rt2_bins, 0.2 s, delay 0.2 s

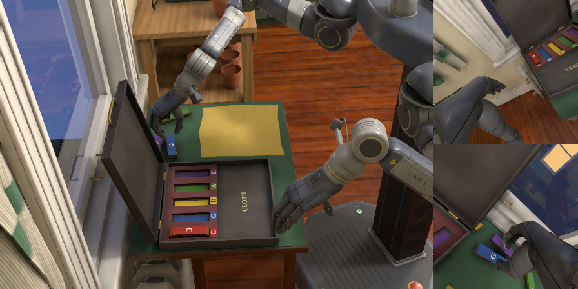R 589 -255 75, 0 0 -100, 98 -18 0, 29, tips 15 25 124, 24 68 125, 7 69 125, -10 40 66, -21 39 60. L 421 295 205, 0 0 -100, -98 18 0, 96, tips 15 12 123, 21 -106 124, 4 -106 125, -13 -107 122, -28 -104 102. Base. Camera 796 981 1092, -21 -73 -66, -94 32 -6

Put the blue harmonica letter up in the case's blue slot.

0 128 127 114 128 128 127 168 128 128 128 128 128 128 128 128 128 128 128 128 128 128 128 128 128 128 128 128 128 0 128 128 128 128 128 128 128 128 128 128 128 128 128 128 128 128 128 128
